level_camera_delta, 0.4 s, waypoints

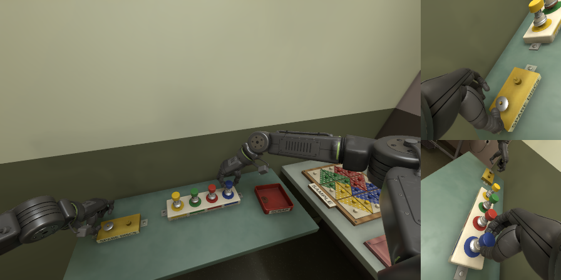R 68 476 412, 3 100 0, -100 3 0, 21, tips 12 21 104, 20 56 105, 5 55 105, -8 34 51, -18 33 47. L -330 506 287, 0 100 0, -14 0 -99, 23, tips 13 -14 90, 14 -64 92, 5 -37 62, -8 -34 55, -18 -33 50. Base. Camera 1323, 0 56 83, 100 0 0

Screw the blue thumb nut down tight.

R500500498501601502485t502512497i499493498m500493498r500500497l501501498 L500500501500499501501t500501500i500500500m500500499r500500500l500500500 B500500500
